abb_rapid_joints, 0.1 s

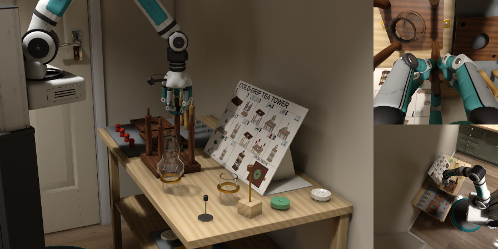R joints 28 25 118 0 37 -47, 464 -216 179, 0 0 -100, 94 33 0, 16, tips 0 -15 144, 16 -5 145, 10 14 145, -9 13 145, -14 -4 145. Torso joints 682. Base. Camera -603 -1648 715, 58 75 -31, 79 -61 0
MoveAbsJ [28.1,25.1,118.3,-0.2,36.7,-47.4], vmax, fine, tool0;
g_MoveTo 16.0;
Set_thumb [0.0,-15.2,144.4];
Set_index [15.5,-4.7,145.0];
Set_middle [9.9,13.5,145.2];
Set_ring [-9.5,13.0,145.0];
Set_little [-14.4,-4.3,145.1];
Set_torso [681.9];
Set_base [0.0,0.0,0.0];

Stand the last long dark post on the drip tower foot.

MoveAbsJ [27.9,25.8,118.1,-0.2,36.1,-47.2], vmax, fine, tool0;
g_MoveTo 19.6;
Set_thumb [0.0,8.8,127.4];
Set_index [-18.5,8.0,116.0];
Set_middle [-15.9,-16.6,111.2];
Set_ring [13.6,-17.1,113.0];
Set_little [20.7,8.5,113.1];
Set_base [-0.1,0.1,0.0];
